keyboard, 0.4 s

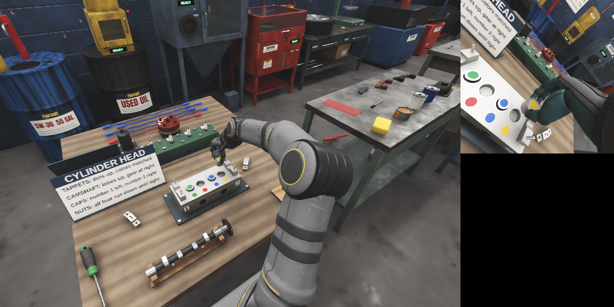R -41 546 603, 0 100 -1, -55 0 83, 20, tips 13 23 104, 20 56 105, 6 55 105. Base. Camera 696, 0 65 76, 100 0 0

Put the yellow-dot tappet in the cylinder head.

> d1 f29 x15
